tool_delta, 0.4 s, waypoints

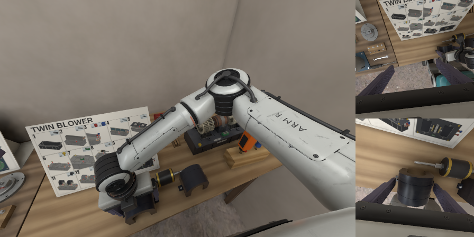R -137 507 113, 0 100 0, 93 0 36, 114. L -375 174 87, 0 100 0, 97 0 25, 128. Base. Camera 562, 0 67 74, 100 0 0

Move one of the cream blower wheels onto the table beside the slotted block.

R506511398500500505500 L500500500
